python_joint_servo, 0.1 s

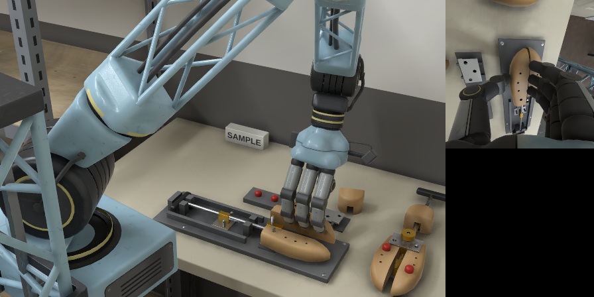R joints 58 41 51 123 -45 58 -165, 494 -169 77, -29 -6 -96, -94 -15 29, 33, tips 0 -30 175, 30 26 178, 0 27 178, -30 27 177. Torso joints 470. Camera -390 -672 795, 67 55 -49, 63 -78 -1
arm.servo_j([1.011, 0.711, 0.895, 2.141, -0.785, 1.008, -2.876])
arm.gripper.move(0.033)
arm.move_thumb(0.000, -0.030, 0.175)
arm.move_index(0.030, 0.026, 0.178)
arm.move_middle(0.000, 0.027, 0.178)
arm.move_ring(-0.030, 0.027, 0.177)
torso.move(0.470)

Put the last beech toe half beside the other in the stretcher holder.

arm.servo_j([1.006, 0.718, 0.888, 2.142, -0.792, 1.002, -2.870])
arm.gripper.move(0.018)
arm.move_thumb(0.000, -0.015, 0.171)
arm.move_index(0.030, 0.018, 0.176)
arm.move_middle(0.000, 0.020, 0.176)
arm.move_ring(-0.030, 0.021, 0.176)
